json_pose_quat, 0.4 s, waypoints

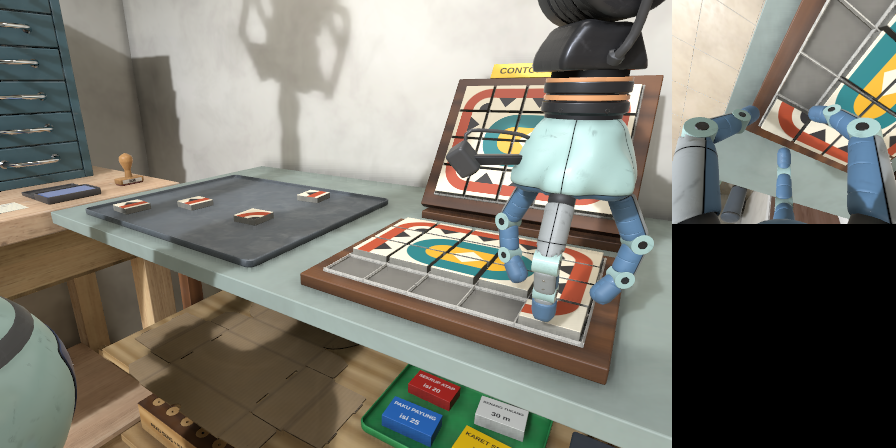R 323 -449 54, 0 0 -100, 100 -4 0, 64, tips 0 -40 146, 35 20 146, -34 20 147. Base. Camera -68 -480 229, 78 54 -31, 56 -83 -1
{"arm": {"position": [0.323, -0.449, 0.054], "rotation": [0.000, 0.720, 0.694, 0.000], "gripper": 0.064, "thumb": [0.000, -0.040, 0.146], "index": [0.035, 0.020, 0.146], "middle": [-0.034, 0.020, 0.147]}, "base": [0.000, 0.000, 0.000]}

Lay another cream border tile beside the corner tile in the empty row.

{"arm": {"position": [0.393, -0.326, 0.072], "rotation": [0.002, 0.711, 0.704, -0.002], "gripper": 0.065, "index": [0.035, 0.021, 0.146], "middle": [-0.035, 0.020, 0.147]}}
